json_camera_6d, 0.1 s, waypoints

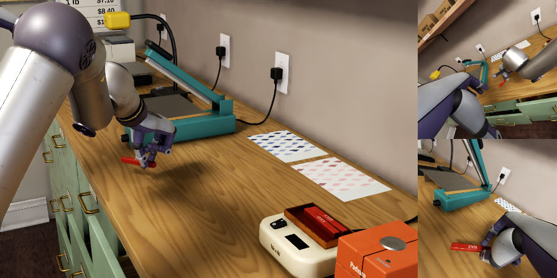R -132 47 1110, -11 85 51, 74 -27 62, 0, tips 16 38 137, 23 60 138, 6 34 89, -11 28 71. L -368 -120 922, 2 94 35, -67 27 -69, 106, tips 17 12 136, 28 -115 137, 5 -116 138, -18 -116 134. Camera 492, -1 -93 -36
{"right": {"position": [-0.132, 0.047, 1.110], "rotation": [-0.665, -0.450, 0.596, 0.738, -0.273, 0.617], "gripper": 0.000, "thumb": [0.016, 0.038, 0.137], "index": [0.023, 0.060, 0.138], "middle": [0.006, 0.034, 0.089], "ring": [-0.011, 0.028, 0.071]}, "left": {"position": [-0.368, -0.120, 0.922], "rotation": [0.743, 0.220, -0.632, -0.669, 0.267, -0.693], "gripper": 0.106, "thumb": [0.017, 0.012, 0.136], "index": [0.028, -0.115, 0.137], "middle": [0.005, -0.116, 0.138], "ring": [-0.018, -0.116, 0.134]}}

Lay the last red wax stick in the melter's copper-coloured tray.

{"right": {"position": [-0.132, 0.047, 1.110], "rotation": [-0.665, -0.443, 0.601, 0.738, -0.267, 0.620], "gripper": 0.000, "thumb": [0.018, 0.050, 0.134], "index": [0.022, 0.050, 0.135], "middle": [0.005, 0.034, 0.085], "ring": [-0.011, 0.028, 0.071]}, "left": {"position": [-0.368, -0.120, 0.922], "rotation": [0.739, 0.219, -0.637, -0.674, 0.264, -0.691], "gripper": 0.106, "thumb": [0.017, 0.012, 0.136], "index": [0.028, -0.115, 0.137], "middle": [0.005, -0.116, 0.138], "ring": [-0.018, -0.116, 0.134]}}
